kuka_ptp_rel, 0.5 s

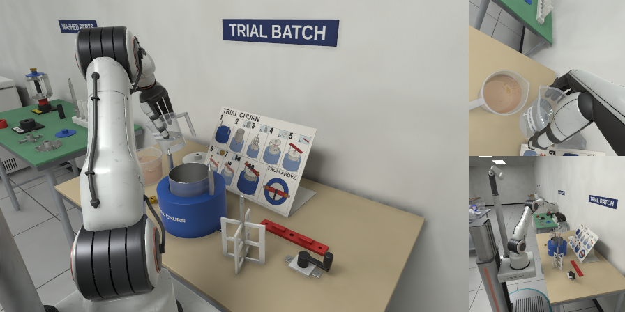R joints -49 33 74 -24 45 -21, 581 545 211, 21 -22 -95, 51 86 -9, 105, tips 22 1 179, 30 125 178, 6 129 179, -18 123 173, -39 124 155. Torso joints 458. Base. Camera -113 -390 641, 69 58 -44, 63 -78 -3

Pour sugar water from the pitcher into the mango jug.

PTP_REL {A1 -2.50, A2 1.16, A3 1.22, A4 -10.46, A5 -0.52, A6 7.62}
GRIP(89.8)
